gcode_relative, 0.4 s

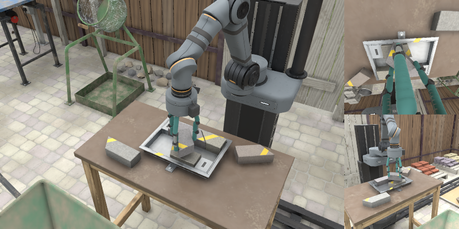R 503 -87 104, 0 -1 -100, 63 -77 1, 80. Camera 1208 308 853, -67 -41 -62, -51 86 -2

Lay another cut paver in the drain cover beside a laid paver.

G91 G1 X10.7 Y-64.2 Z-3.2 A0.5 B0.3 C34.6 S71.0
